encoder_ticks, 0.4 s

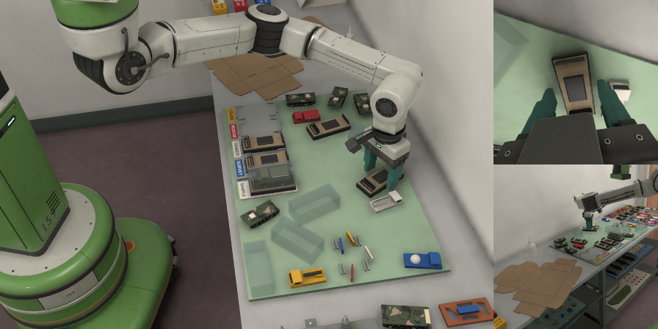R joints -58 75 95 77 -76 -82 -69, 844 144 37, 0 0 -100, 75 -67 0, 62. Torso joints 312. Base. Camera 802 -723 935, -22 67 -71, 97 23 -8
1385,2902,3127,2927,1179,1111,1265,62,312,0,0,2048

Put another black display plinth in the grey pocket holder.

1384,2888,3130,2920,1189,1123,1271,38,312,0,0,2048
